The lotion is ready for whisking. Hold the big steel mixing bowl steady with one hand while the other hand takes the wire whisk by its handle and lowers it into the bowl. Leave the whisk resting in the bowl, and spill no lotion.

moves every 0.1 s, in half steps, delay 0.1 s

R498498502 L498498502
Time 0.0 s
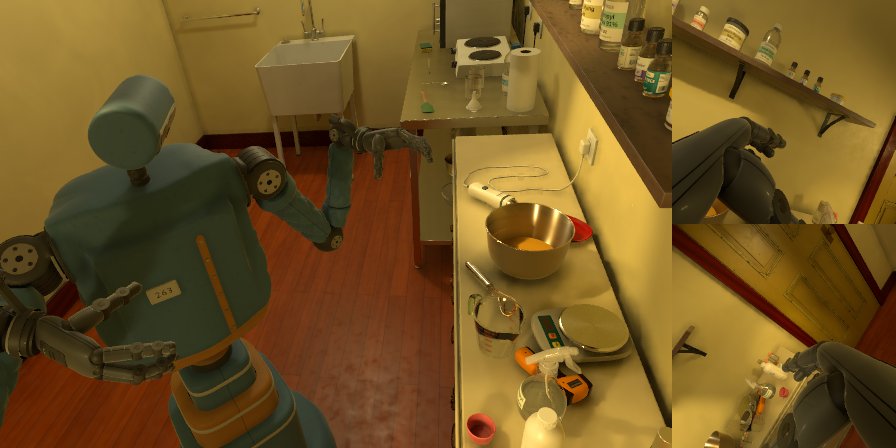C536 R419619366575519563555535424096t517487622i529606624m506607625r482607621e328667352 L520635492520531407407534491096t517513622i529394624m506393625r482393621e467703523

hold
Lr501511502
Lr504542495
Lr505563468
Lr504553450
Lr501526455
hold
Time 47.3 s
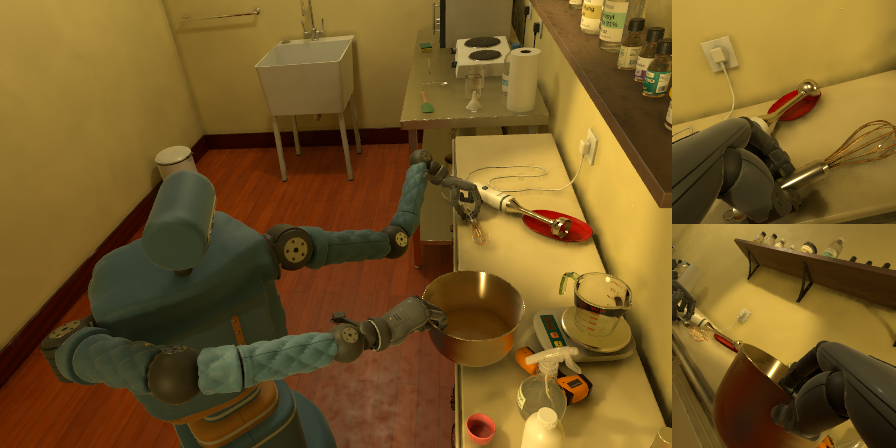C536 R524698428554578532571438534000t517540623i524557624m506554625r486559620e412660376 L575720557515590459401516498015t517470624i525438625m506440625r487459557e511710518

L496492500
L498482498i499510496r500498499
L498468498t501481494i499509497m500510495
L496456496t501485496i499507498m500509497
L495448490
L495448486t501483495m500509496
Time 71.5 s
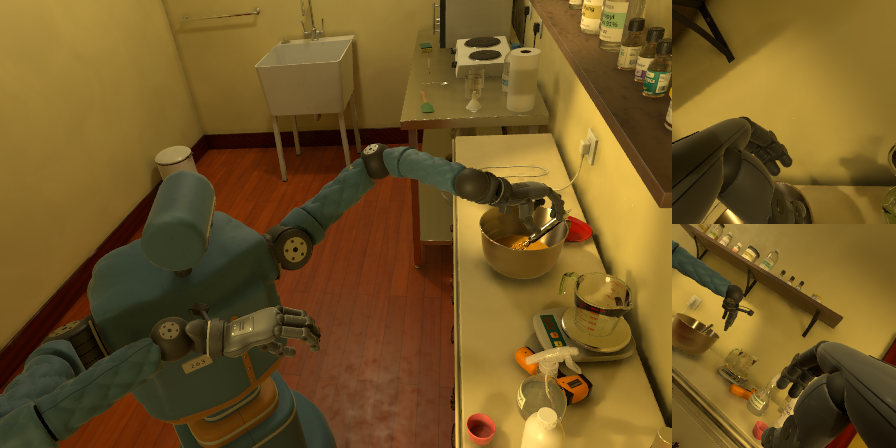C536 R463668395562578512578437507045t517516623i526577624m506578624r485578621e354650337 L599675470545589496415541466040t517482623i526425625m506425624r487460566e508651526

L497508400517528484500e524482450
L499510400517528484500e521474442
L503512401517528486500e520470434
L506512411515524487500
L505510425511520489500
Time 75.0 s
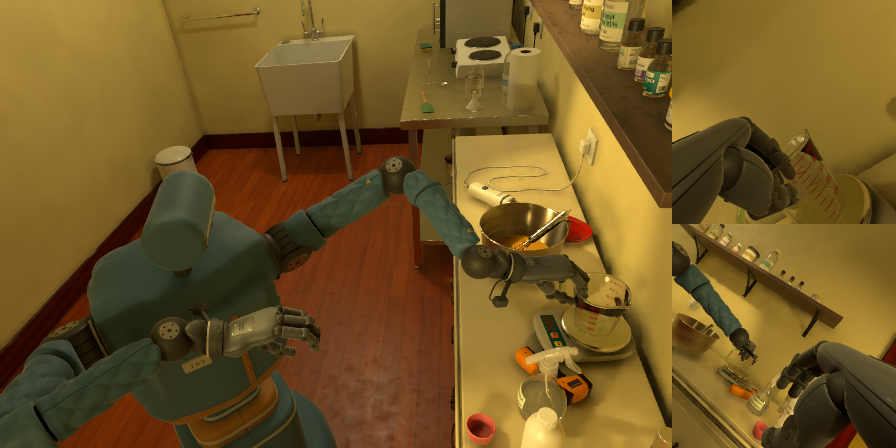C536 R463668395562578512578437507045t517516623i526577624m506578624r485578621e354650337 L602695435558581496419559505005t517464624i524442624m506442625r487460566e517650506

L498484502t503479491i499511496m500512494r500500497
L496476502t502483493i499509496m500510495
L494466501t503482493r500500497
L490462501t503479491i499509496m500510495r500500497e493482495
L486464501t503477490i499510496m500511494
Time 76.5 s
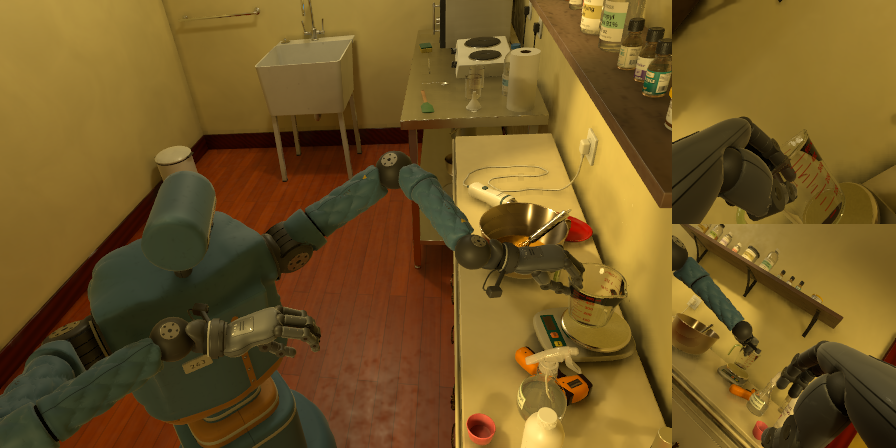C536 R463668395562578512578437507045t517516623i526577624m506578624r485578621e354650337 L598688435559581496419559505000t517462623i524445624m506445624r487458557e515647509

L410492500e489492515
L404494501e489488511
L402498501e491488509
L402502501
L406506501
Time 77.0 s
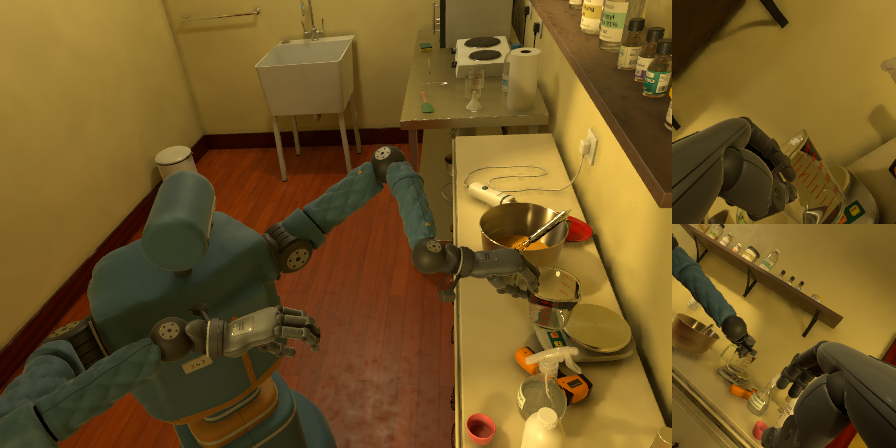C536 R463668395562578512578437507045t517516623i526577624m506578624r485578621e354650337 L572688435559581496420559505000t517462623i524445624m506445624r487458557e512646515

L413512498
L424520499
L438528500
L456534498e509490467
L472534499e511496467
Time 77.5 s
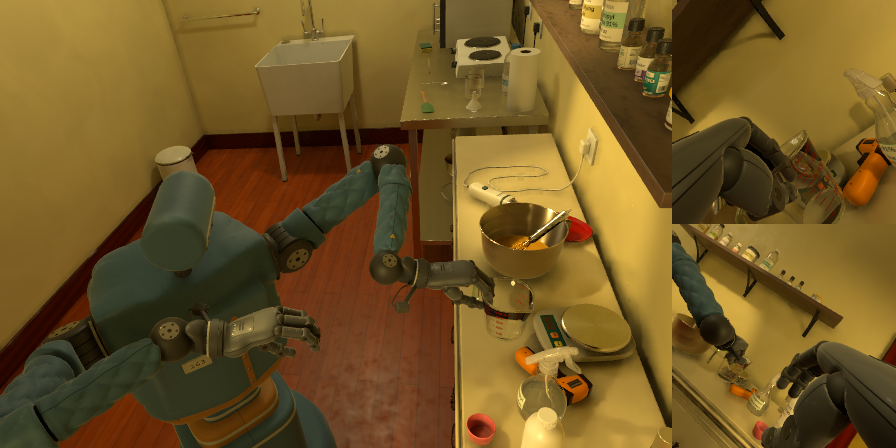C536 R463668395562578512578437507045t517516623i526577624m506578624r485578621e354650337 L553693434559581496420559505000t517462623i524445624m506445624r487458557e513645513

L484528499e510498473
L490522501
L494518501
L496512500
L496506502
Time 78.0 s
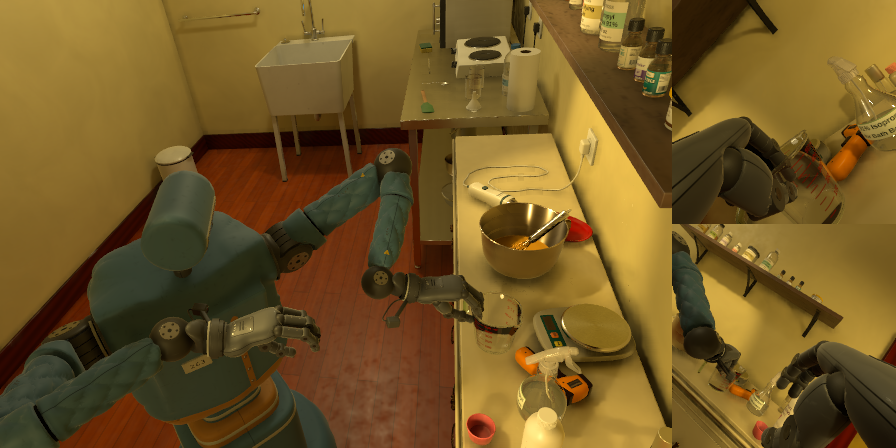C536 R463668395562578512578437507045t517516623i526577624m506578624r485578621e354650337 L549703434559581496419559505000t517462623i524445624m506445624r487458557e515645507

hold
hold
hold
hold
L498498500500500500500t503483494i499508497m500508496r500499499
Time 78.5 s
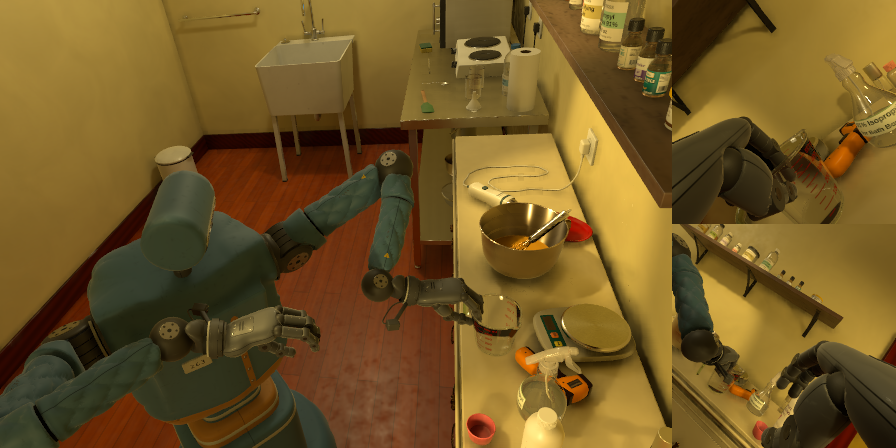C536 R463668395562578512578437507045t517516623i526577624m506578624r485578621e354650337 L549704434559581496420559505000t517461622i524445624m506445624r487458557e515645507

Lt501494498i500503499m500503499r500499500
Lt500501500i500499500m500499500r500501500
Lt500501500i500499500m500499500r500501501
Lt500502500i500498500m500498500
Lt500502500i500498500m500498500
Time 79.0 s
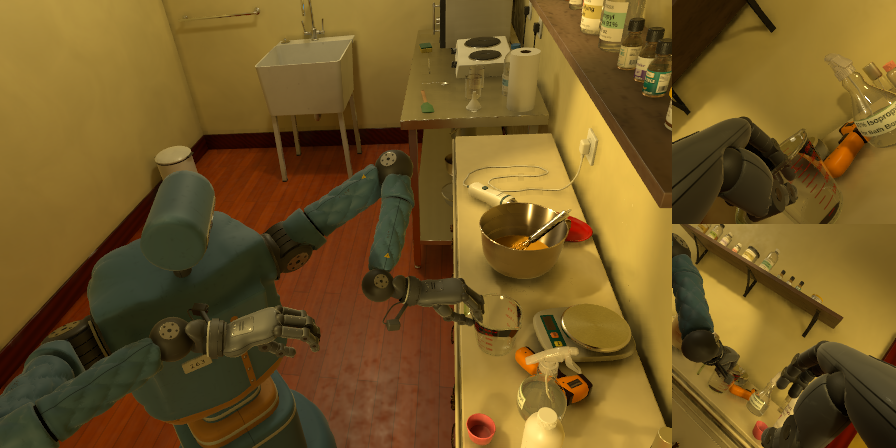C536 R463668395562578512578437507045t517516623i526577624m506578624r485578621e354650337 L549704434559581496419559505003t517463623i524443624m506443625r487458557e515645506

Lt500506500i501494500m500494500r500500501
L496496502t500512500i501487500m500487499r500501505
Lt500517501i502480500m500480499r500502506
Li501486500m500486500r500501506
Li501494500m500494500r500500505
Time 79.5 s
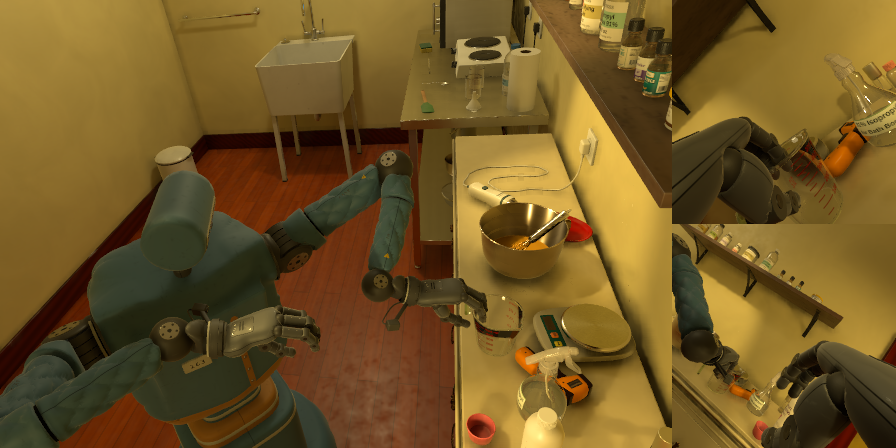C536 R463668395562578512578437507045t517516623i526577624m506578624r485578621e354650337 L549704434559581496419559505034t517477623i526426624m506426624r487460562e515645507

Lr500500503
Lm500501500r500500502
Lt500501500
hold
hold
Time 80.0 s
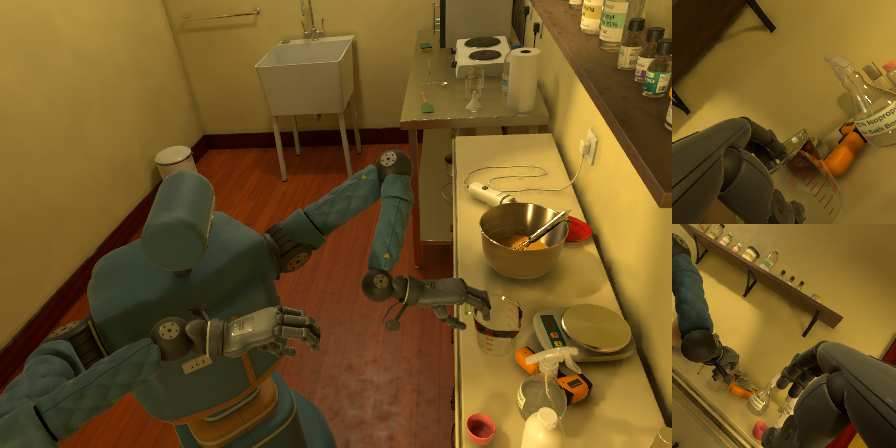C536 R463668395562578512578437507045t517516623i526577624m506578624r485578621e354650337 L549704434559581496419559505042t517482624i526424624m506424624r487460566e515645507

hold
hold
hold
hold
hold
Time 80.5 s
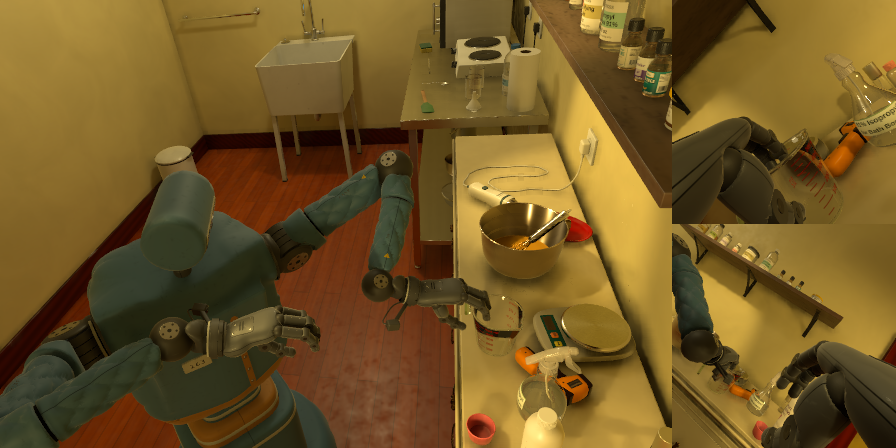C536 R463668395562578512578437507045t517516623i526577624m506578624r485578621e354650337 L549704434559581496419559505042t517482624i526424624m506424624r487460566e515645507

hold
L498492500
L494476503
L490456503
L484432505
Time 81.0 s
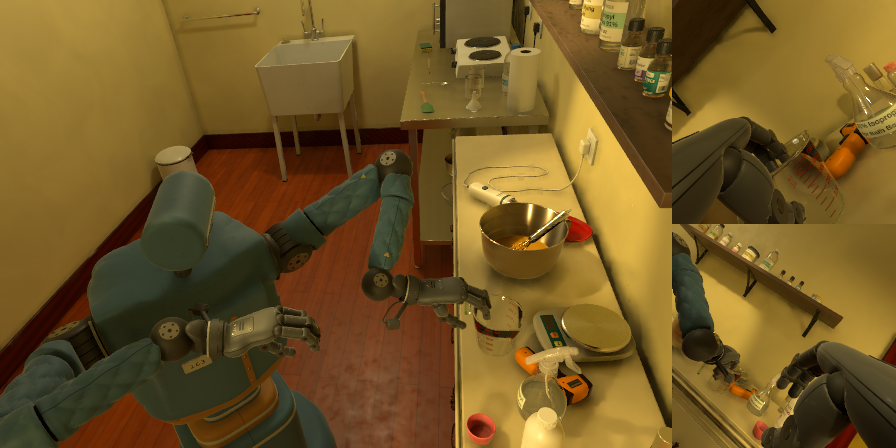C536 R463668395562578512578437507045t517516623i526577624m506578624r485578621e354650337 L549701434559581496419559505042t517482624i526424624m506424624r487460566e514644509

L481412508
L477402512e468468527
L475402516
L474400520
L476402526
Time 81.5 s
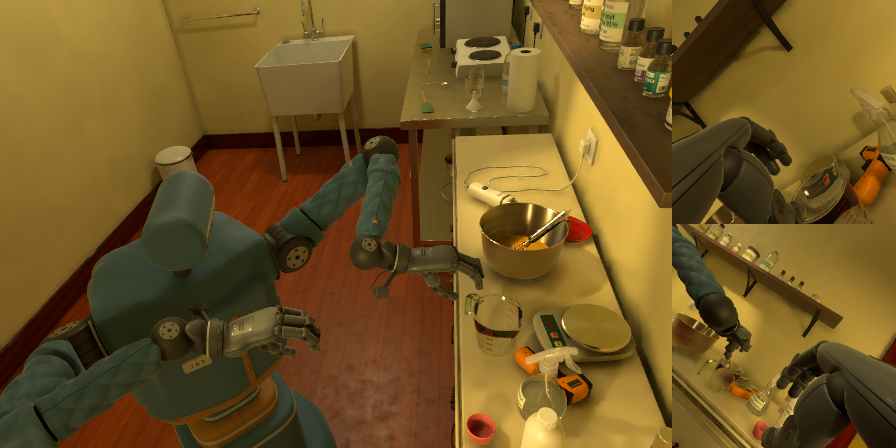C536 R463668395562578512578437507045t517516623i526577624m506578624r485578621e354650337 L543677437559581496419559505042t517482624i526424624m506424624r487460566e506638518

L480412526
L484428524
L489458515
L495484507
hold
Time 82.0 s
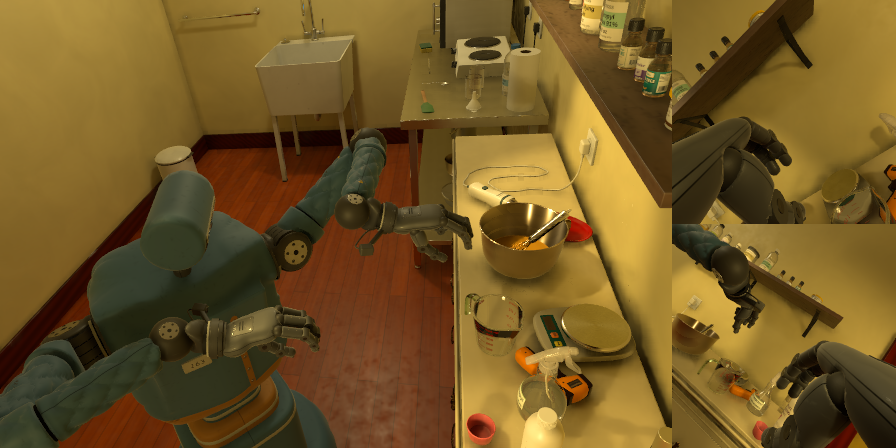C536 R463668395562578512578437507045t517516623i526577624m506578624r485578621e354650337 L540660442559581496419559505042t517482624i526424624m506424624r487460566e501637524

hold
hold
hold
hold
L498498498
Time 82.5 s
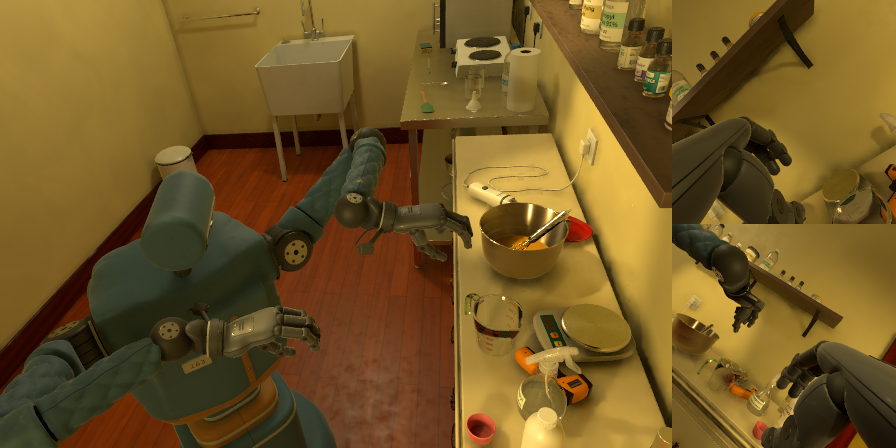C536 R463668395562578512578437507045t517516623i526577624m506578624r485578621e354650337 L540660442559581496419559505042t517482624i526424624m506424624r487460566e501637524

hold
hold
hold
hold
hold
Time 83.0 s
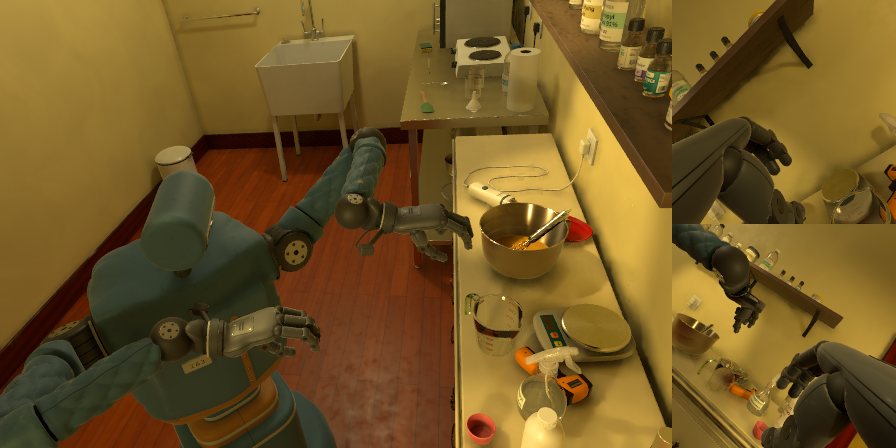C536 R463668395562578512578437507045t517516623i526577624m506578624r485578621e354650337 L540660442559581496419559505042t517482624i526424624m506424624r487460566e501637524

hold
hold
hold
hold
hold
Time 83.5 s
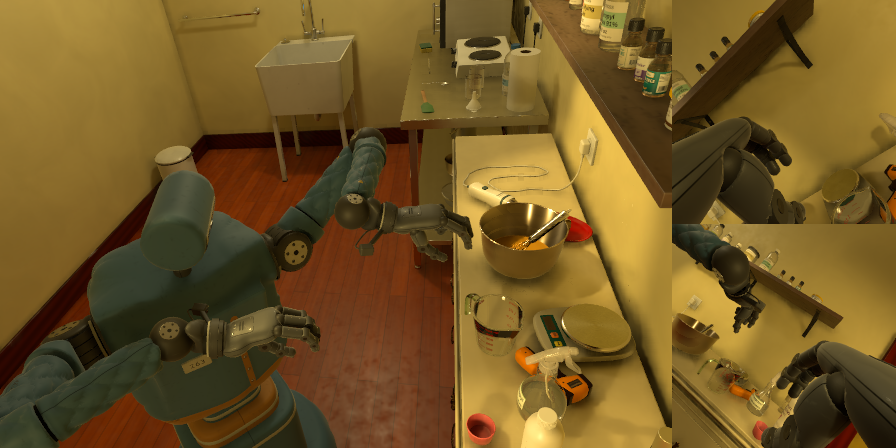C536 R463668395562578512578437507045t517516623i526577624m506578624r485578621e354650337 L540660442559581496419559505042t517482624i526424624m506424624r487460566e501637524

hold
hold
hold
hold
hold
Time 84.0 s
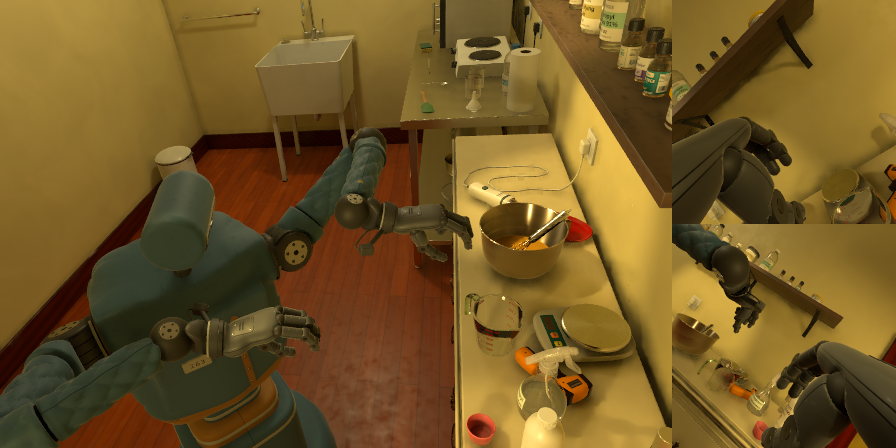C536 R463668395562578512578437507045t517516623i526577624m506578624r485578621e354650337 L540660442559581496419559505042t517482624i526424624m506424624r487460566e501637524

done
